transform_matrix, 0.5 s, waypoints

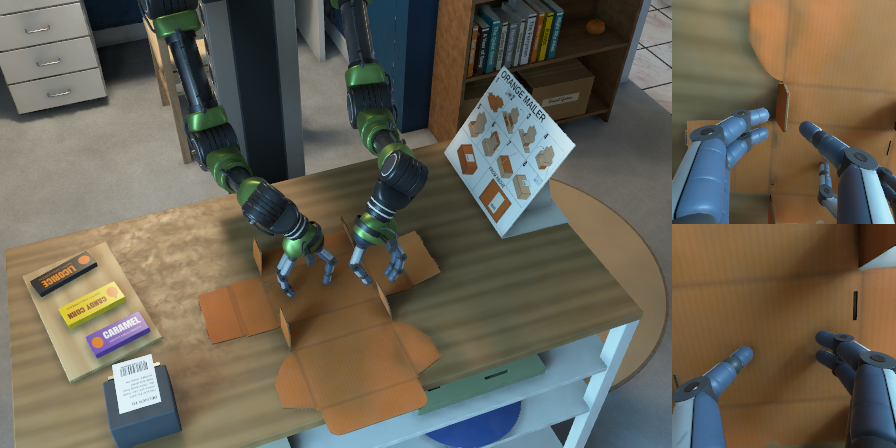R 670 -88 21, 21 -2 -98, 2 -100 2, 69, tips 0 -44 146, 12 42 147, -12 43 146. L 763 43 94, 24 0 -97, 0 -100 0, 33, tips 0 26 146, 12 -25 146, -12 -24 146. Base. Camera 1705 -360 1241, -68 22 -70, 33 94 -2
right matrix: 0.978 0.016 0.206 0.670 0.021 -1.000 -0.020 -0.088 0.206 0.024 -0.978 0.021; gripper: 0.069; thumb: 0.000 -0.044 0.146; index: 0.012 0.042 0.147; middle: -0.012 0.043 0.146
left matrix: 0.970 0.005 0.242 0.763 0.004 -1.000 0.003 0.043 0.242 -0.002 -0.970 0.094; gripper: 0.033; thumb: 0.000 0.026 0.146; index: 0.012 -0.025 0.146; middle: -0.012 -0.024 0.146
base: 0.000 0.000 0.000

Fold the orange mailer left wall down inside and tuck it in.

right matrix: 0.979 0.020 0.205 0.670 0.019 -1.000 0.006 -0.087 0.205 -0.002 -0.979 0.009; gripper: 0.055; thumb: 0.000 -0.043 0.146; index: 0.012 0.043 0.147; middle: -0.012 0.036 0.148
left matrix: 0.971 0.005 0.240 0.770 0.004 -1.000 0.003 0.045 0.240 -0.002 -0.971 0.070; gripper: 0.027; thumb: 0.000 0.023 0.146; index: 0.012 -0.024 0.146; middle: -0.012 -0.023 0.146
